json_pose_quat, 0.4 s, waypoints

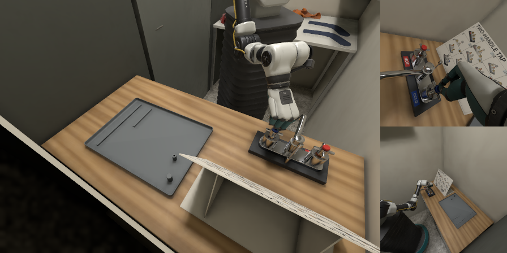R 597 -240 137, 2 0 -100, 100 -3 2, 0, tips 14 41 122, 19 49 125, 7 45 64, -10 43 57, -22 41 51. Base. Camera 893 -592 589, -64 12 -76, 23 97 -4
{"arm": {"position": [0.597, -0.240, 0.137], "rotation": [0.006, 0.719, 0.695, 0.006], "gripper": 0.000, "thumb": [0.014, 0.041, 0.122], "index": [0.019, 0.049, 0.125], "middle": [0.007, 0.045, 0.064], "ring": [-0.010, 0.043, 0.057], "little": [-0.022, 0.041, 0.051]}, "base": [0.000, 0.000, 0.000]}

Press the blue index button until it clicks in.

{"arm": {"position": [0.595, -0.240, 0.114], "rotation": [0.000, 0.718, 0.696, 0.000], "thumb": [0.015, 0.049, 0.121], "index": [0.018, 0.043, 0.123], "middle": [0.007, 0.045, 0.063], "ring": [-0.010, 0.044, 0.056], "little": [-0.022, 0.042, 0.051]}}
